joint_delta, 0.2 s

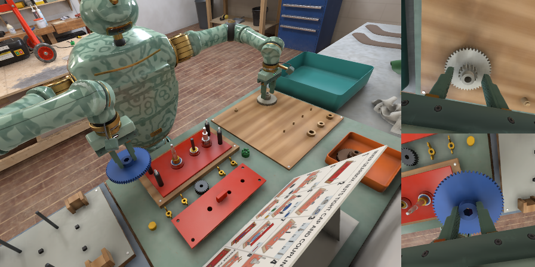R joints 120 51 -90 127 -112 115 39, 406 -191 161, 0 0 -100, 0 -100 0, 30. L joints 125 96 -115 112 -127 106 -17, 381 501 41, 0 0 -100, 0 -100 0, 52. Torso joints 229. Base. Camera 878 -236 585, -63 41 -66, 63 77 -12

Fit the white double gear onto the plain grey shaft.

R501500500500500501500490 L489500488500506469516500 B500500500
